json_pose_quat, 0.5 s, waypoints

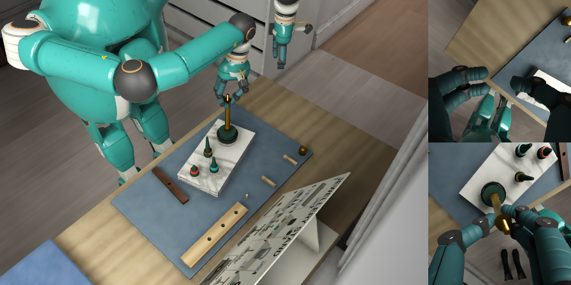R 391 114 208, -4 -14 -99, -47 -87 14, 0, tips 0 -11 144, 12 10 147, -12 4 145. L 401 340 224, 1 0 -100, 65 -76 0, 26, tips 0 22 129, 12 -21 130, -12 -21 131. Base. Camera 915 -479 980, -45 45 -77, 73 69 -2
{"right": {"position": [0.391, 0.114, 0.208], "rotation": [0.074, 0.968, -0.240, -0.002], "gripper": 0.000, "thumb": [0.000, -0.011, 0.144], "index": [0.012, 0.010, 0.147], "middle": [-0.012, 0.004, 0.145]}, "left": {"position": [0.401, 0.340, 0.224], "rotation": [0.001, 0.937, 0.348, 0.003], "gripper": 0.026, "thumb": [0.000, 0.022, 0.129], "index": [0.012, -0.021, 0.130], "middle": [-0.012, -0.021, 0.131]}, "base": [0.000, 0.000, 0.000]}

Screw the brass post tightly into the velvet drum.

{"right": {"rotation": [0.064, 0.946, -0.318, 0.003], "thumb": [0.000, 0.017, 0.128], "index": [0.012, -0.021, 0.128], "middle": [-0.012, -0.009, 0.139]}, "left": {"position": [0.401, 0.340, 0.223], "rotation": [0.000, 0.937, 0.348, 0.004], "gripper": 0.025, "thumb": [0.000, 0.021, 0.129], "index": [0.012, -0.021, 0.131]}, "base": [0.000, 0.000, 0.001]}
